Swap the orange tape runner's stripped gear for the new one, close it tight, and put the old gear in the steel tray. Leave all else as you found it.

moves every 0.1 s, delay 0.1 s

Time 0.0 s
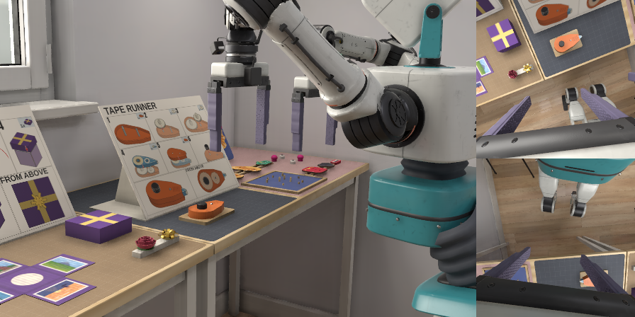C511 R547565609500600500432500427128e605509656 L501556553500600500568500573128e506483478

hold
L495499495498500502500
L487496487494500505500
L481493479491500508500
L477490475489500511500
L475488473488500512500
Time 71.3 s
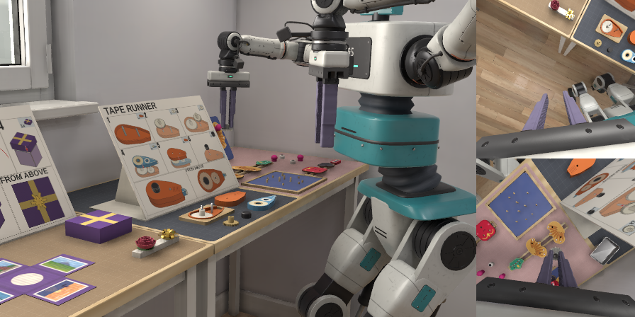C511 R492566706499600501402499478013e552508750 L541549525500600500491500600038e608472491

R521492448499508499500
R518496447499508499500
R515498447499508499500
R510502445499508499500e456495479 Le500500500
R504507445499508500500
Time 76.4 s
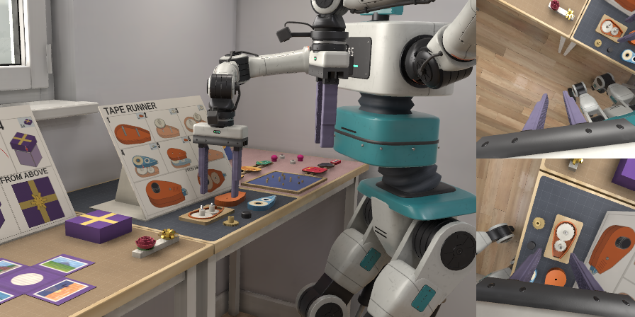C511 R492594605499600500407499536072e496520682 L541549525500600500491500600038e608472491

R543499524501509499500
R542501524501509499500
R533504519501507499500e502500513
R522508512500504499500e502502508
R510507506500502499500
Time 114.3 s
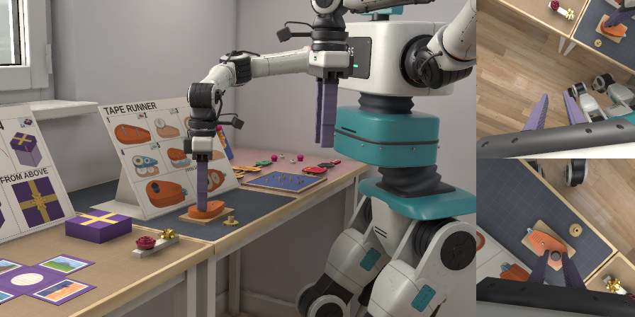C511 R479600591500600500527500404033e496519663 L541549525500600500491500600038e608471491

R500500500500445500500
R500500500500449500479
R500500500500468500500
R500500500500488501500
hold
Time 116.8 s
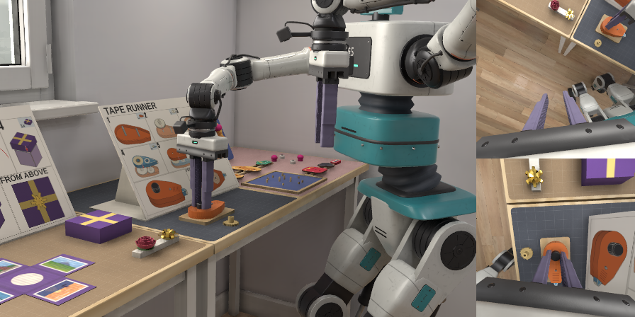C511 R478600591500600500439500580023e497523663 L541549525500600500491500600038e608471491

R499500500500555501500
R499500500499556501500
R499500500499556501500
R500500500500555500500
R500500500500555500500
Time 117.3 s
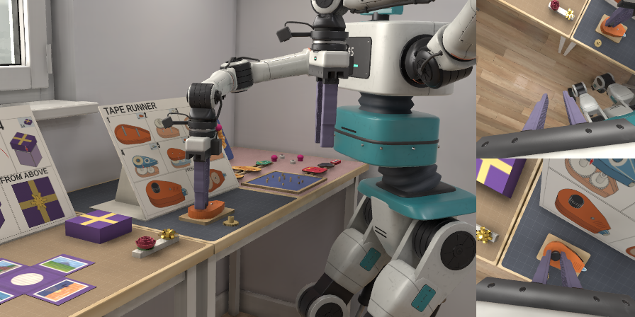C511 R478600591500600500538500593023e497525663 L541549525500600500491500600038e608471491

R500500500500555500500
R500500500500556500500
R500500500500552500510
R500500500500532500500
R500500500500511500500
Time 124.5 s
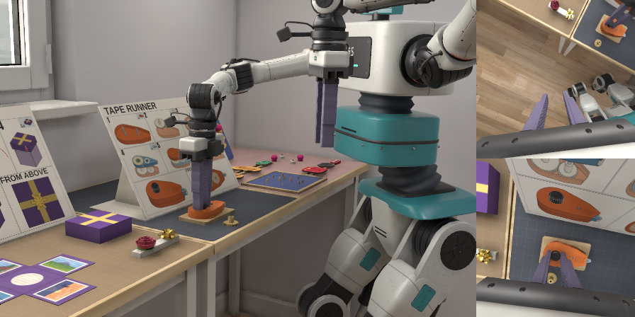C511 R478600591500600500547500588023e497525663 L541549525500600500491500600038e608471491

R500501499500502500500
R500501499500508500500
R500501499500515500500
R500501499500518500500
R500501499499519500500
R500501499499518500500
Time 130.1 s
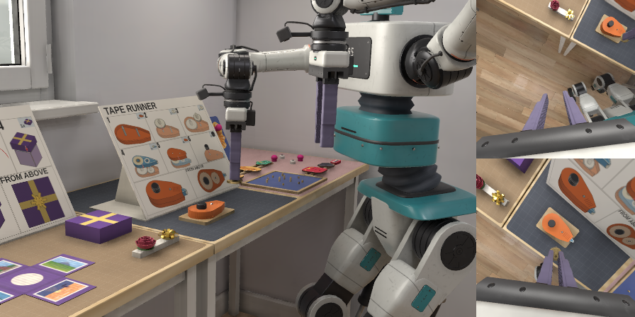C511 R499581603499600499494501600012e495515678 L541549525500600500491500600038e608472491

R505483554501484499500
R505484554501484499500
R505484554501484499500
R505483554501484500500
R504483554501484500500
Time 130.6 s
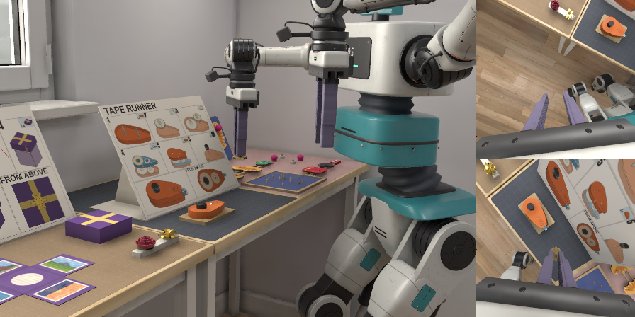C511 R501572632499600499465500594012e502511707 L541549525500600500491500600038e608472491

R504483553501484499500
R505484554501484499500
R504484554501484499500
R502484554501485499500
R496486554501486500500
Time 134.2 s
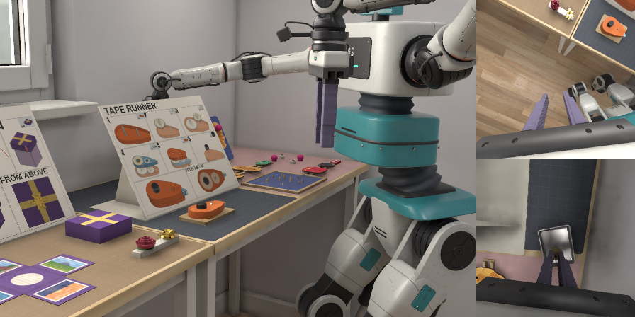C511 R438602703500600500416500554012e510522719 L541549525500600500491500600038e608472491

R500508500
R500504500
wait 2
R500500500
hold
R500500500500500500514
hold
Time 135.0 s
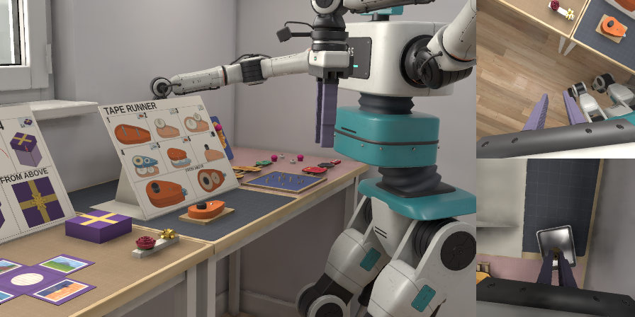C511 R438604703500600500416500554012e510523719 L541549525500600500491500600038e608472491

hold
hold
R500498500
R500487500
R501473500
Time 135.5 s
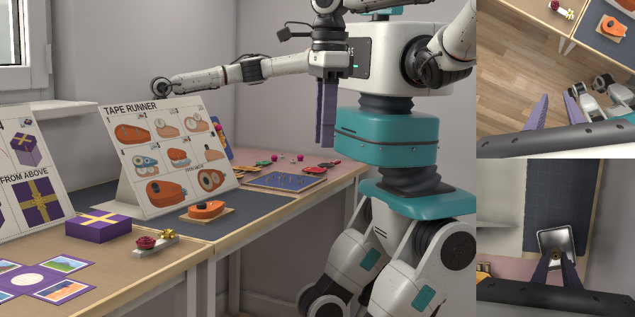C511 R438602703500600500416500554026e510522719 L541549525500600500491500600038e608472491

R502460501
R503451502
R505446503
R507446503
R516450506
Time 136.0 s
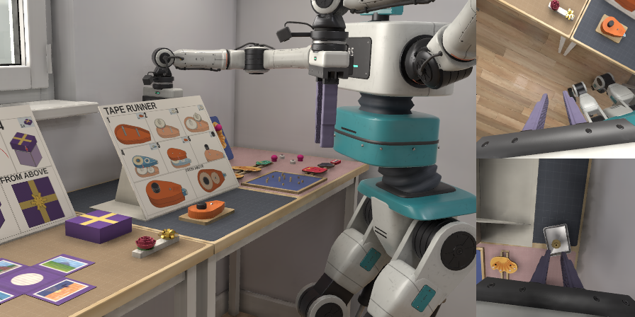C511 R440575704499600500416499554026e513513724 L541549525500600500491500600038e608472491

R526457509
R537468513
R546479514500500499540
R552486513500500499540
R554489511499500499540
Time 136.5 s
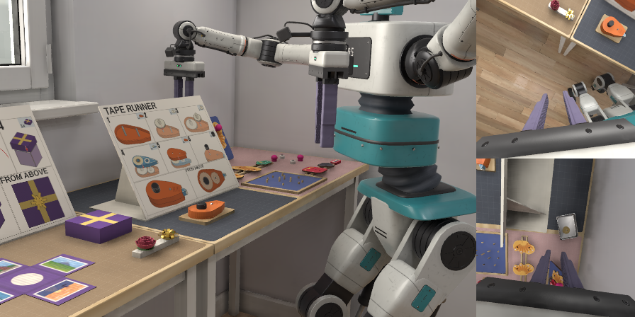C511 R460559711499600501416498554026e529509739 L541549525500600500491500600038e608472491

R555492506499500499540
R555494502500500499540
R555495498500500498540
R554496495499500498534
R546498494e533502510
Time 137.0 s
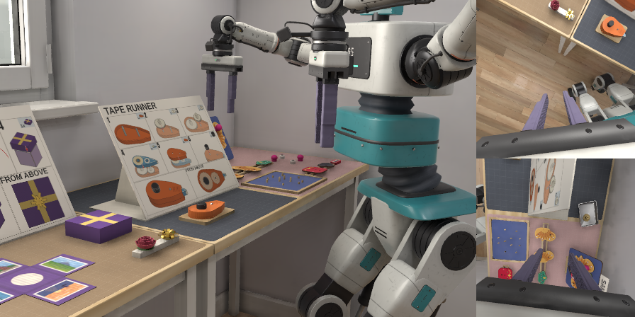C511 R490555712498600501416498554072e552508750 L541549525500600500491500600038e608472491

R535499495e523503506
R519499497e511502503
hold
hold
hold
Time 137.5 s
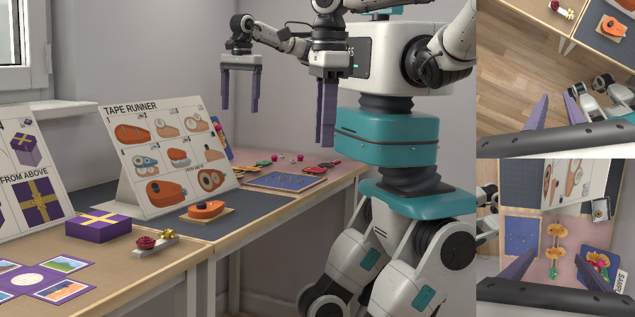C511 R499555710499600500416499554100e559509751 L541549525500600500491500600038e608472491

hold
hold
hold
hold
hold
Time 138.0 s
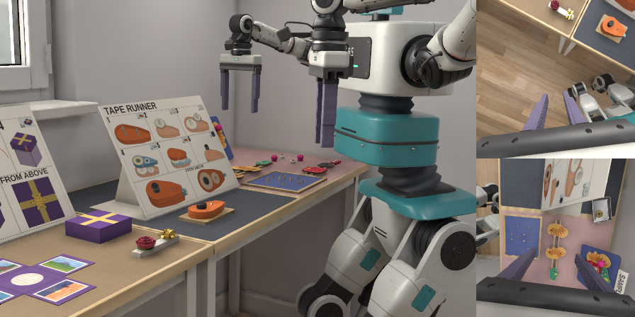C511 R499555710500600500416500554100e559509751 L541549525500600500491500600038e608472491

hold
hold
hold
hold
hold
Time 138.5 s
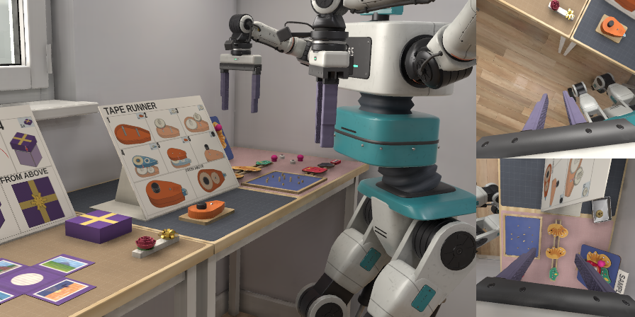C511 R499555710500600500416500554100e559509751 L541549525500600500491500600038e608472491

done
